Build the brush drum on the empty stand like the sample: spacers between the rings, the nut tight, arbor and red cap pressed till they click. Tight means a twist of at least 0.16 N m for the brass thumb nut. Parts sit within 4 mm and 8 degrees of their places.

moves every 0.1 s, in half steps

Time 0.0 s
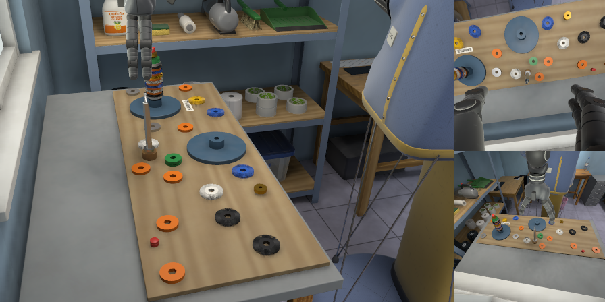C531 R455590517500600500506500400152t500408677i515590678m485590678e521479605

R502498498
B500505502
B500518507
B500534513
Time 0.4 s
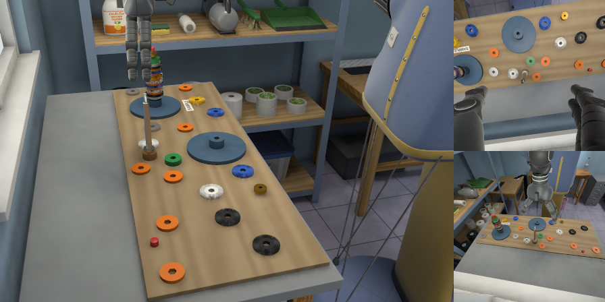C531 R456590511500600500507499400152t500408677i515590678m485590678e520479601

B500544517
B499545517
B499537514
B500521508
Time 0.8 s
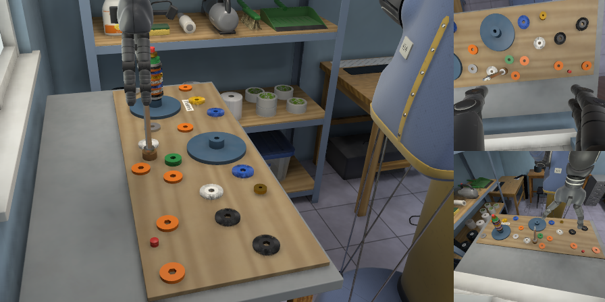C531 R459590482500600501512501401152t500408677i515590678m485590678e519479577

hold
hold
hold
hold
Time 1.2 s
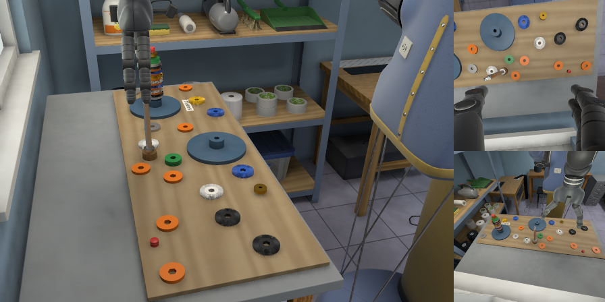C531 R458590485500600500512500401152t500408677i515590678m485590678e519479576

hold
hold
hold
hold
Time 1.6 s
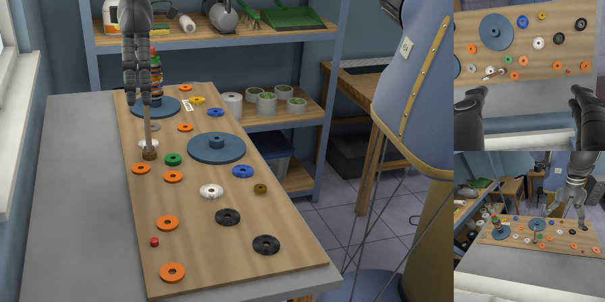C531 R459590483500600500512500401152t500408677i515590678m485590678e519479575

hold
hold
hold
hold
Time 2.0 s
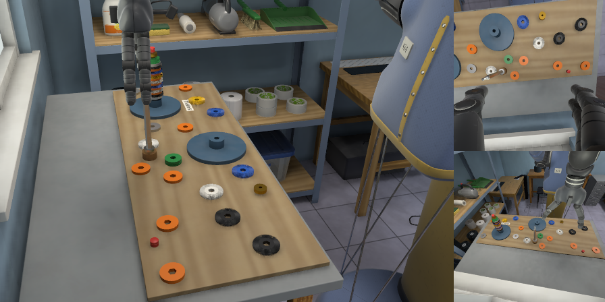C531 R459590483500600500512500401152t500408677i515590678m485590678e519479575

hold
hold
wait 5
R501502516500498500500t500506500i500494500m500494500
R498510538500494500500t500512500i500488500m500488500
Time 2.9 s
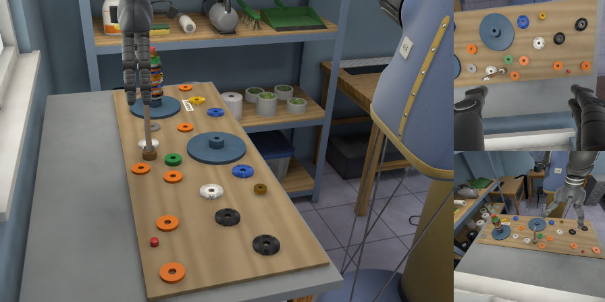C531 R459590485500600500512500401152t500410677i515589678m485589678e519479576

R496518568500490500500t500511500i500489500m500489500
R495524588500488500500t500509499i500490499m500490499e502508568
R493526601500488500500t500507500i500489500m500489500e506508578
R493528601500486502500t500506500i500489500m500489500e506510576
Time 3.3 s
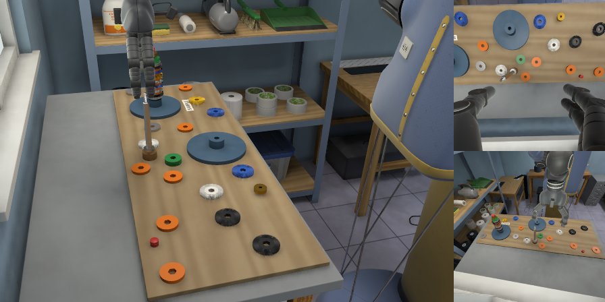C531 R457595502500600500520500402127t500423677i515573678m485573678e520480590

R493532595500486502500t500506500i500488500m500488500e504516572
R494536580500488500500t500507500i500489500m500489500e501518560
R497538552t500507500i500489500m500489500
R497536524502496500500t500508500i500488500m500488500
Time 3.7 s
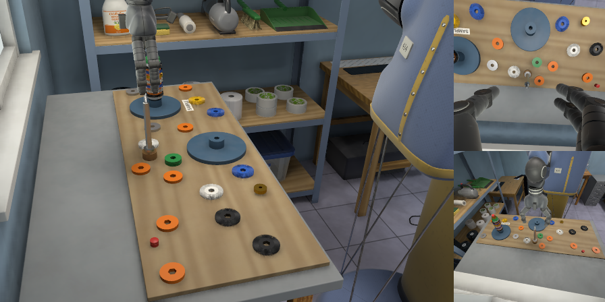C531 R455603519500600499528499404105t500431677i515559678m485559678e520483603

R500526506t500509500i500488500m500488500
Rt500509499i500488496m500488496
R504498498t500509499i500488490m500488490
Rt500509500i500488485m500488485
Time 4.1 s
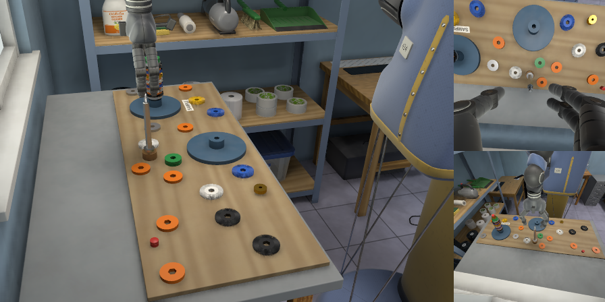C531 R454607520500600500529500404078t500442676i515543674m485543674e519484604

Rt500509500i500488486m500488486
R502498498t500512493i500489491m500489491
Rt500512489i500490497m500490497
Rt500512485i500490499m500490499
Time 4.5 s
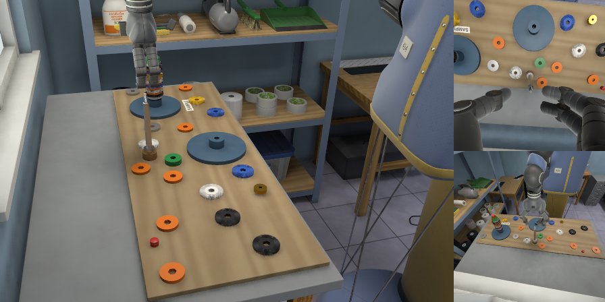C531 R454607520500600500529500404050t500457670i515529660m485529660e519484604

Rt500512488i500495500m500495500
Rt500510493i500495500m500495500
Rt500507497i500496500m500496500
Rt500505500
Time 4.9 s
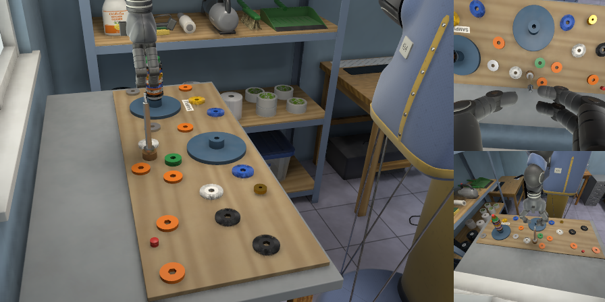C531 R454607520500600500529500404030t500470658i515522660m485522660e519484604

R504496498t500505500
R506494496t500503500
Rt500507498i500496498m500496498
Rt500505500i500499500m500499500
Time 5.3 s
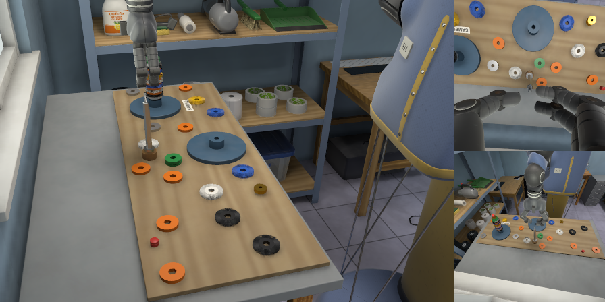C531 R455606519500600500529500404022t500475658i515520660m485520660e519484604

R502498498t500505498i500497498m500497498
Rt500501501i500502501m500502501
R502508498
R500526500500502502500
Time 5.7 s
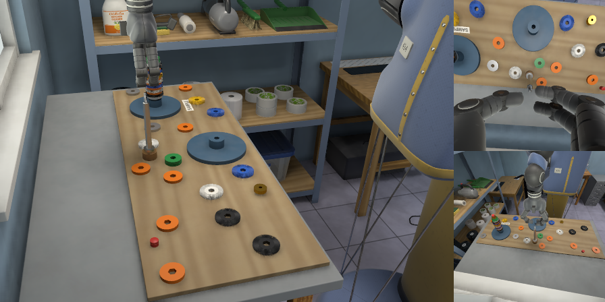C531 R455607519500600500529500404018t500479658i515519660m485519660e519485604

R498554500
R500582500498502500500
R500592500e457582516
R502580500e463576514
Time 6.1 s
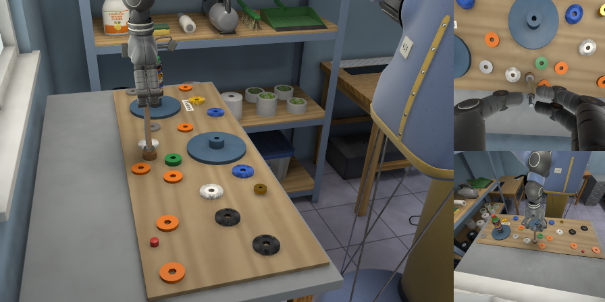C531 R454623520500600500528500404019t500478659i515520660m485520660e513495605

R502558500
R504530496
R504510496
hold
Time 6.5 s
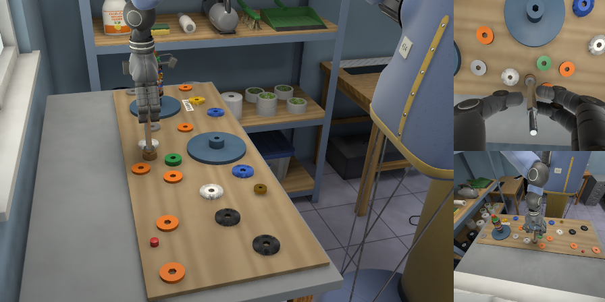C531 R454631520500600500528500404019t500478659i515520660m485520660e510502606

hold
hold
Rt500505500i500495500m500495500
hold
Rt500505500i500495500m500495500
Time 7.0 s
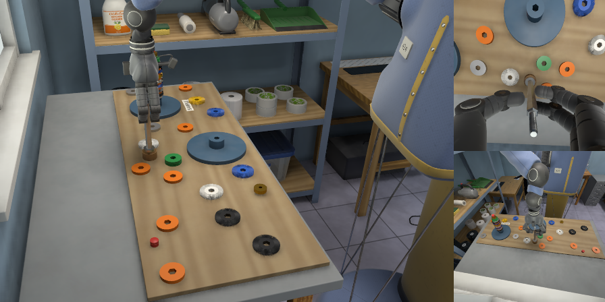C531 R454631520500600500528500404012t500482659i515517660m485517660e510502606

Rt500504500i500495500m500495500
Rt500503500i500495500m500495500
Rt500503500i500495500m500495500
Rt500504500i500495500m500495500
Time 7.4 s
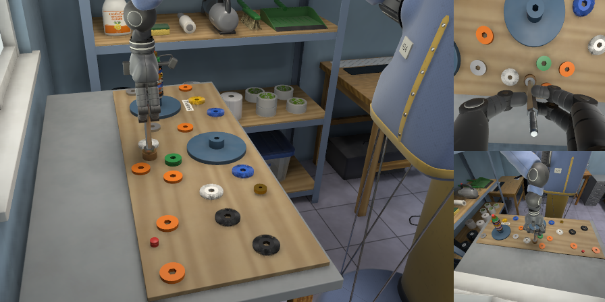C531 R454631520500600500528500404003t500486659i515511660m485512660e510502606

Rt500500499i500500499m500499500
Rt500501499i500499499m500499499
Rt500502498m500498498
hold
Rt500503498i500497499m500497498
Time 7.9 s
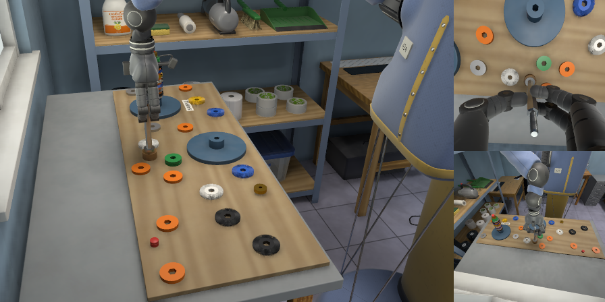C531 R454631520500600500528500404001t500486658i515510660m485511660e510502606

hold
Rm500497499
Rt500503499
hold
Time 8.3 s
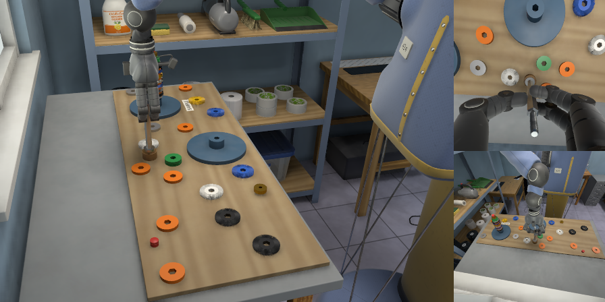C531 R454632520500600500528500404000t500487658i515509660m485510660e510502606

R502490498
R502476498
R504460500
R506446500
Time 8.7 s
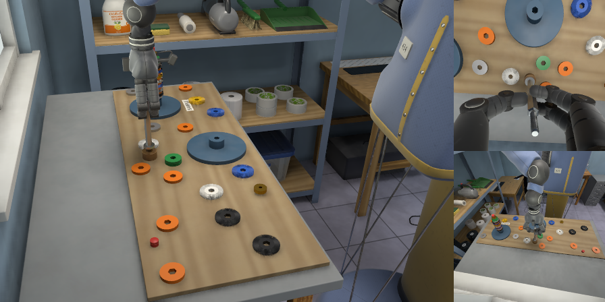C531 R454628520500600499528499404000t500487659i515509660m485510660e511500607

R518442503t500504498i500497499m500496498
R545448510e523470521
R571464514t500505497e526474535
R585480519i500496498m500495498e527484547
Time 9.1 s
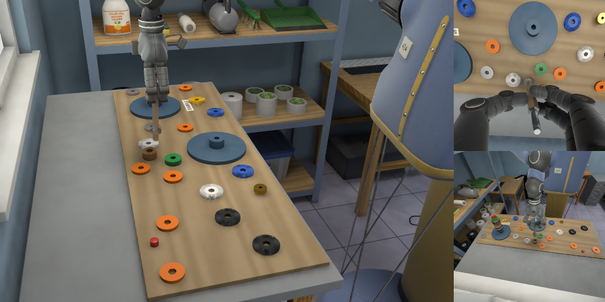C531 R462618522500600500528500404000t500487658i515509660m485510660e516494612

R591492521e523494547
R591498521e520500545
R593498521e520500541
R591498521502498498500e522498543
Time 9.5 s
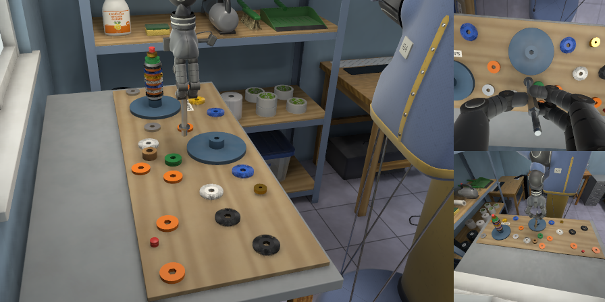C531 R481618527499600500528500404000t500487658i515509660m485509660e521492622

R587496519e520498539
R577496516e518500533
R561496513e513500527
R545498510e509502522
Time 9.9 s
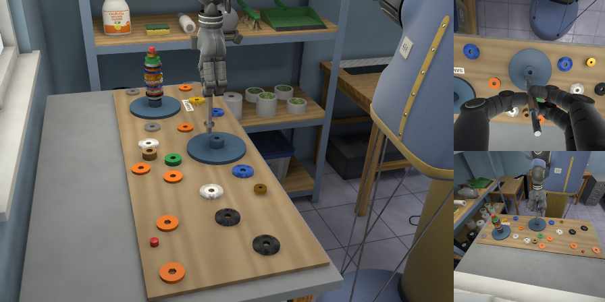C531 R496618531499600500529500404000t500487658i515509660m485509660e525491629

R530498504e505502516
R516498501
R506496500
hold
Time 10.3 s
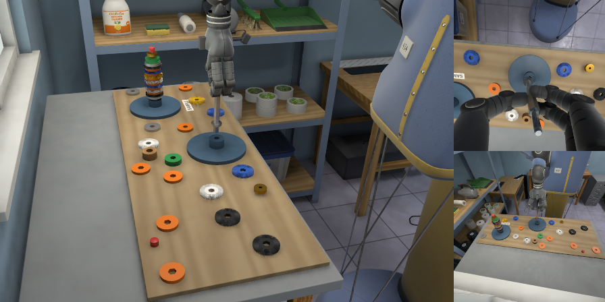C531 R500618532500600500529500404000t500487658i515509660m485509660e526491630

hold
hold
hold
hold
R504506492
